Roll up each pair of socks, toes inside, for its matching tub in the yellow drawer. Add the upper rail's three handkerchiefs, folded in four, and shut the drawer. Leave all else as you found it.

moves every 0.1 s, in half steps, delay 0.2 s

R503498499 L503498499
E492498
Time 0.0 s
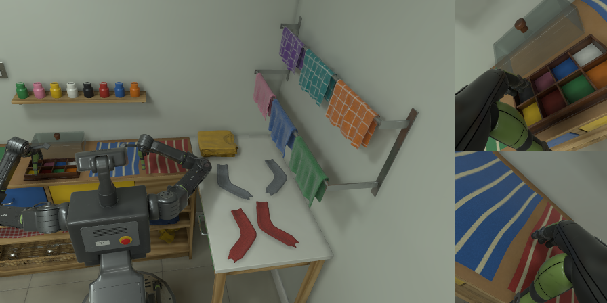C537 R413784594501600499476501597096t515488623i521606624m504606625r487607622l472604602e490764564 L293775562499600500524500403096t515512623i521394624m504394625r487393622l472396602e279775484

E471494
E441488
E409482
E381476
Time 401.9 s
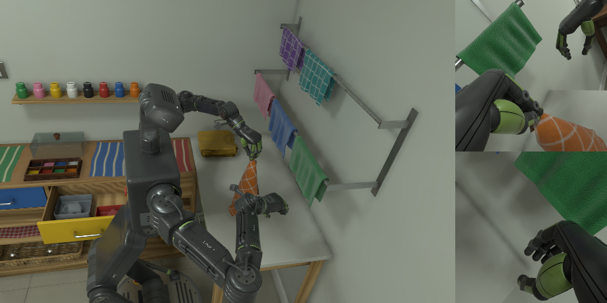C537 R563734471527594521574465557031t514524624i522570626m504570626r487569621l473572609e524695370 L543712527524595480427531560000t515457624i523453625m504450626r487453622l473451609e465697605

R512520472499492502500 L502498465502530501500
R512520474500490500500 L502498465501530502500
R511520476500490500500 L502498465501532502500
R511520478498490501500 L504498464502532501500
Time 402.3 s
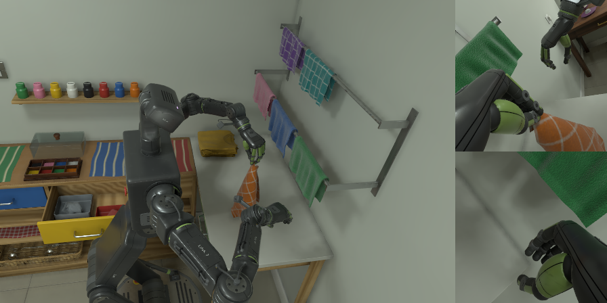C537 R566739464525594522571467562031t515524624i521569625m504570626r487570621l473572609e518696364 L544712520517596477442529576000t515457624i523453625m504450627r487453622l473451609e473698602

R510520480498490501500 L505498462502530501500
R511520484499488502500 L505498462502530501500
R510520486499488502500 L505498462502530499500
R508516488498490499500 L506498464502526499500
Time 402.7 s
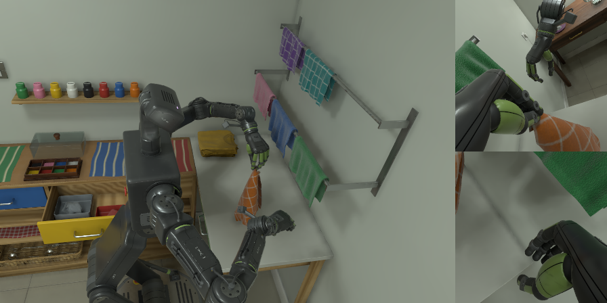C537 R569744459523595523566468568031t515524624i521569625m504570626r487570621l473572609e514696361 L545712512510596475461527588000t514457624i523453625m504450627r487453622l473451609e483699596

R507514492498492499500 L505498470502524501500
R505510497500492500500 L502498478502520501500e529492473
R502506501500494500500 L501498484502514501500
L498498491
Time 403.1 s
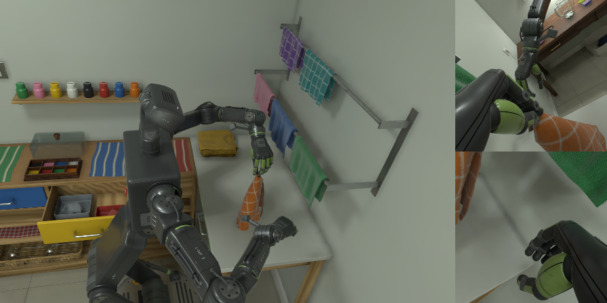C537 R572749456520595524561469573031t515524624i521569625m504570626r487570621l473572609e513696361 L547712504505597475481525595000t514457624i523453625m504450627r487453622l473451609e492700588

R498498501
L497498503
hold
hold
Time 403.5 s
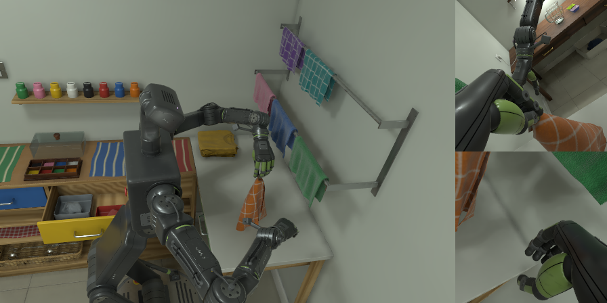C537 R572750456519595525559469575031t515524624i521569625m504570626r487570621l473572609e514696361 L547712502503597476487524596000t514456624i523453625m504450627r487453622l473451609e495699585

hold
R497498503 L497498503
R496498505
L497498503
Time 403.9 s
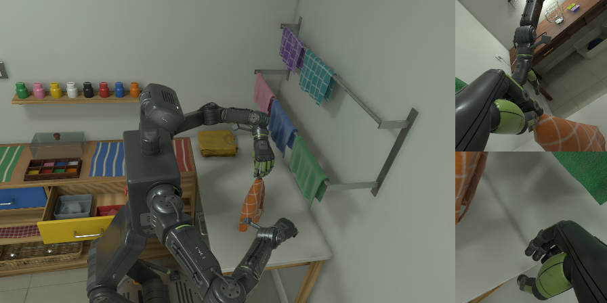C537 R572750456519595525559469575031t515524624i521569625m504570626r487570621l473572609e514696361 L547712502503597476486524596000t514456624i523453625m504450627r487453622l473451609e495699585

hold
hold
hold
hold
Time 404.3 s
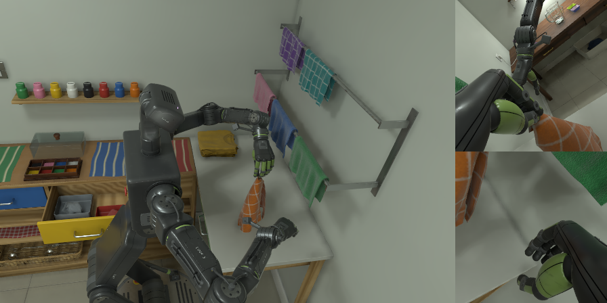C537 R572750457519595525559469575031t515524624i521569625m504570626r487570621l473572609e514696361 L547712502503597476486524596000t514456624i523453625m504450627r487453622l473451609e495699585

hold
hold
hold
hold
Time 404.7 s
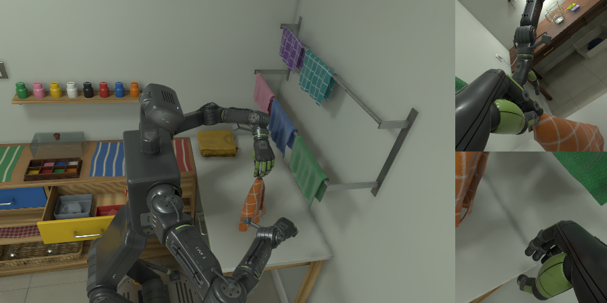C537 R572750457519595525559469575031t515524624i521569625m504570626r487570621l473572609e514696361 L547712502503597476486524596000t514456624i523453625m504450627r487453622l473451609e495699585

hold
hold
hold
hold
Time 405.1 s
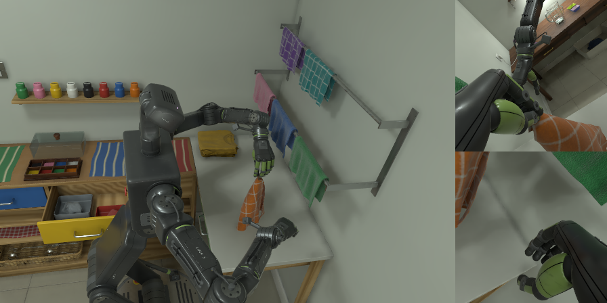C537 R572750457519595525559469575031t515524624i521569625m504570626r487570621l473572609e514696361 L547712502503597476486524596000t514456624i523453625m504450627r487453622l473451609e495699585

hold
hold
hold
hold
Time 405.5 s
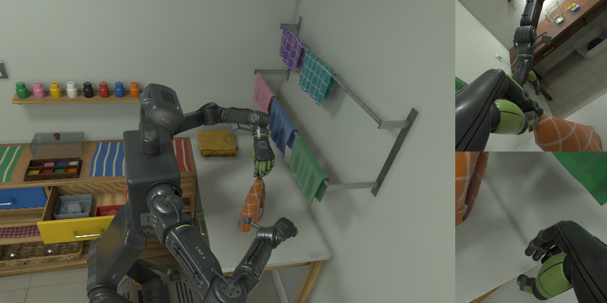C537 R572750457519595525559469575031t515524624i521569625m504570626r487570621l473572609e514696361 L547712502503597476486524596000t514456624i523453625m504450627r487453622l473451609e495699585

L497504497501508498500
L496510493501516498500
L495518488500522500500
L494524486500528500500
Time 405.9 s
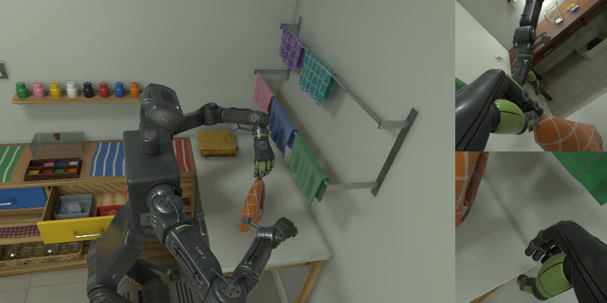C537 R572750457519595525559469575031t515524624i521569625m504570626r487570621l473572609e514696361 L547713502503597476489524596000t514456624i523453625m504450627r487453622l473451609e495699585

L493530488500532500500
L490536491500530500500
L485544500498522499500
L481550509498514499500
